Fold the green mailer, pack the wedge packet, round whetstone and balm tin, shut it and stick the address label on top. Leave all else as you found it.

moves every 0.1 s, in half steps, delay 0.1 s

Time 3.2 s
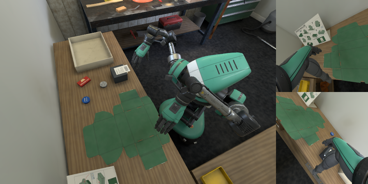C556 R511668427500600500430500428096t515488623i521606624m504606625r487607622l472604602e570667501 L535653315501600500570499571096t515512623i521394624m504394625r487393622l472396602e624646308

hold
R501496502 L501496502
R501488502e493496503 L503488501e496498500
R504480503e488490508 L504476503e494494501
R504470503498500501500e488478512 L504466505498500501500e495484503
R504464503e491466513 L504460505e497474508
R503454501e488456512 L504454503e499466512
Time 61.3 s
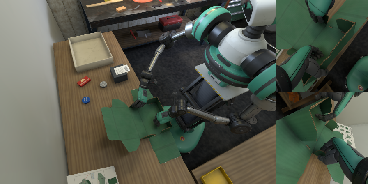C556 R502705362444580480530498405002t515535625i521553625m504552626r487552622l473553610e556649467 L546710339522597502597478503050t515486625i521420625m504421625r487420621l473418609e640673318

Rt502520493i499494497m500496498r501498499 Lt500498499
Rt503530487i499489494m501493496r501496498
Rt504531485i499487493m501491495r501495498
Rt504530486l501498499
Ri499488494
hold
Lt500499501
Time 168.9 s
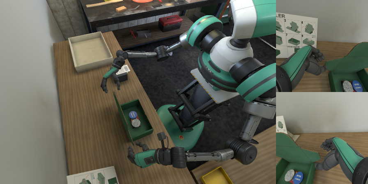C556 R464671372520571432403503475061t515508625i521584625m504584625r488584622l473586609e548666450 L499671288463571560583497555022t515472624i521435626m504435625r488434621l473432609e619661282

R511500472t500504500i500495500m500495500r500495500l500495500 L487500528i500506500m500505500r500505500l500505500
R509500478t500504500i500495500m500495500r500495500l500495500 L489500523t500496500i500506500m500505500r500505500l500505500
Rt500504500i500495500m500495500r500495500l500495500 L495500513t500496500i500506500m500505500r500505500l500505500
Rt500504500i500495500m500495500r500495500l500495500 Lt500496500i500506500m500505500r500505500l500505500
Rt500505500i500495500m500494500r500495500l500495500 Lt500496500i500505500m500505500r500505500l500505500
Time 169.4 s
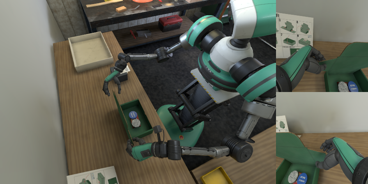C556 R466671365518571432403502476047t515514625i521576625m504576626r488576622l473578609e548666447 L496671295463571560584497555007t515466624i521444626m504443625r488442622l473440609e616661284

Rt500505500i500495500m500494500r500495500l500495500 Lt500496500m500505500r500505500l500505500
Rt500505500i500495500m500494500r500495500l500495500 Lt500495498i500504498m500501499r500505500l500506500
Rt500505500i500495500m500494500r500495500l500495500 Lt502482493i499510495m500504497r500503499l500506500
Rt500505500i500495500m500494500r500495500l500495500 Lt504471486i498515493m500506496r501505498
Rt500505500i500495500m500494500r500495500l500495500 Lt504468484i498516492m500508496r501506498
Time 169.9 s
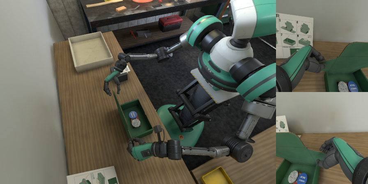C556 R466671365518571432403502476034t515520625i521569625m504568626r488570622l473571609e548666447 L496671295463571560584497555000t515464625i521450625m504447625r487447622l473447610e616661284

Rt500505500i500495500m500494500r500495500l500495500 Li498517492r501505498
Rt500506500i500495500m500494500r500495500l500495500 Ll500501500
Rt500506500i500495500m500494500r500495500l500495500 Lr501506497
Rt500506500i500494500m500494500r500495500l500495500 Li499518491r501505498
Rt500506500i500494500m500500499r500495500l500495500 L499500498500500500500
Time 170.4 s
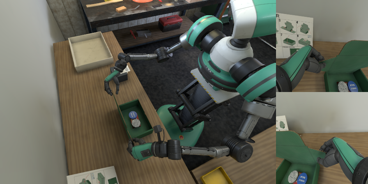C556 R466671365518571432403502476016t515529625i521561626m504559626r488561622l473563609e548666447 L496671295463571560584498555000t515461623i520450625m504448625r487447622l473451610e616661284

Rt500506500i500494500r500495500l500495500
Rt500506500i500494500r500495500l500495500
Rt500506500i500495500r500494500l500495500 L502500499
Rt500506499i500496499
Rt500503499r500499499l500497500
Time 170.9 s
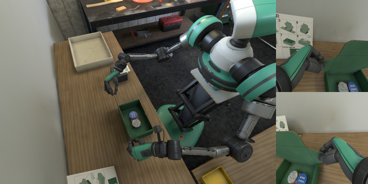C556 R466671365518571432403502476004t515537625i521553626m504558625r488554622l473555609e548666447 L496671295463571560584498555000t515461623i520450625m504448625r488448622l473451610e616661284

Rt501514495i499491497m501497499r500497499l500497500
Rt502525489i498485494m501494498r501495498l500498500
Rt504533483i498480491m501492496r501495498
R502500499500502500500i498480490r501494497
R507500501500516500500t504532484i499479490m500495498r501493497l500499500
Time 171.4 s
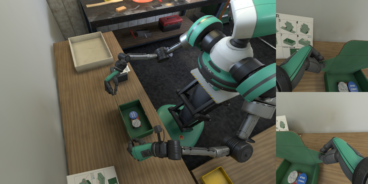C556 R466671365518571432403502476000t515540624i520552626m505554623r487553622l473551609e548666447 L496671295463571560584498555000t515461623i520450625m504448625r488448622l473451610e616661284

R514500502500530500500t504531484
R521500501500540500500
R521500501500542500500
R521500501500542500500
R521500499500542500500
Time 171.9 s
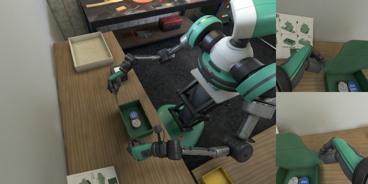C556 R469671366501571430400502500000t515540624i521551626m504554623r487553622l472550609e554672448 L496671295463571560584498555000t515461623i520450625m504448625r488448622l473451610e616661284

R522500496500542500500
R526500494500542500500
R529500491500542500500 Lt503470486i499518492r501506497
R532500487501542502500
R533500482501542502500e512508470
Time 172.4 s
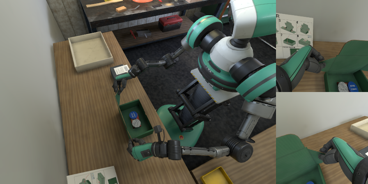C556 R473671366479571433405501532000t515540624i521552626m504554623r487553622l473550609e562678441 L496671295463571560584498555000t515461623i520450625m504448625r488448622l473451610e616661284

R535500477498540501500e493496481
R533500471498540501500e477488480
R528500465498540501500e468482469
R523500460500542500500e460474457
R518500458500540500500i498476489m500498499r500498499e468474442
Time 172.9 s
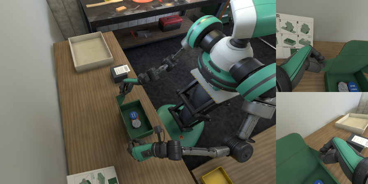C556 R480671362453571447425500566000t516541624i521553626m504552623r488549621l473550609e561677435 L496671295463571560584498555000t515461624i522450625m504448625r488448622l473451610e616661284

R512500459500540500500e483478426
R508500461500540500500e494478417
R504500463500540500500
R502500466499536498500e490468427
R501500475499522498500t502529485i499475489e489474454
